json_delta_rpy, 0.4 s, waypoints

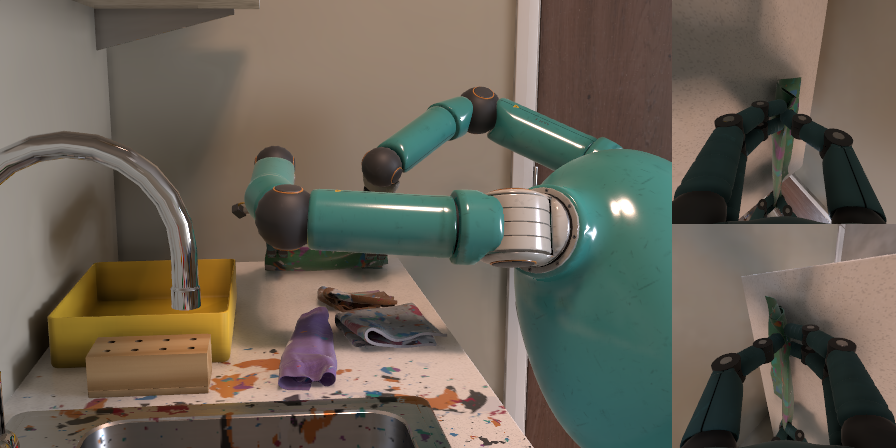R 509 -13 56, 42 -48 -77, -52 57 -63, 0, tips 0 -8 144, 12 8 145, -12 8 145. L 653 115 62, 43 -48 -77, 51 -57 64, 0, tips 0 4 143, 12 -5 145, -12 -7 145. Base. Camera -451 1310 412, 61 -77 -18, -78 -62 -1

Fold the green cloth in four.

{"right": {"position": {"x": -15.0, "y": 13.5, "z": -15.8}, "rotation": {"roll": -1.7, "pitch": -1.1, "yaw": 0.0}, "thumb": {"thumb_x": 0.0, "thumb_y": 8.4, "thumb_z": -4.3}, "index": {"index_x": 0.0, "index_y": -6.7, "index_z": -2.8}, "middle": {"middle_x": 0.0, "middle_y": -6.4, "middle_z": -3.0}}, "left": {"position": {"x": -14.3, "y": 14.6, "z": -16.4}, "rotation": {"roll": -1.4, "pitch": -1.2, "yaw": 0.0}, "thumb": {"thumb_x": 0.0, "thumb_y": -7.5, "thumb_z": -3.4}, "index": {"index_x": 0.0, "index_y": 6.9, "index_z": -3.3}, "middle": {"middle_x": 0.0, "middle_y": 6.5, "middle_z": -2.7}}}
